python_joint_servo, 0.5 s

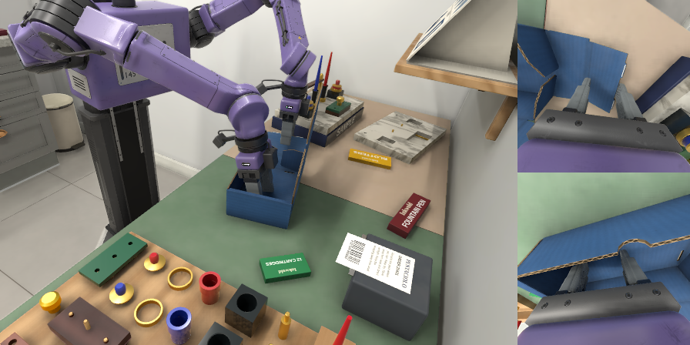R joints 115 10 45 73 -43 -58 43, 630 -66 18, 25 8 -96, -33 94 0, 59. L joints 128 25 39 93 -32 -74 87, 533 166 49, 0 1 -100, -42 91 0, 47. Torso joints 681. Base. Camera 950 -530 466, -49 67 -57, 77 63 8
right.servo_j([2.006, 0.178, 0.777, 1.274, -0.744, -1.016, 0.758])
right.gripper.move(0.059)
left.servo_j([2.238, 0.433, 0.686, 1.619, -0.557, -1.283, 1.525])
left.gripper.move(0.047)
torso.move(0.681)
base.move(0.000, 0.000, 0.000)

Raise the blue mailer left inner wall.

right.servo_j([1.978, 0.163, 0.774, 1.251, -0.749, -1.008, 0.751])
right.gripper.move(0.060)
left.servo_j([2.238, 0.424, 0.744, 1.568, -0.509, -1.271, 1.502])
left.gripper.move(0.045)
torso.move(0.680)
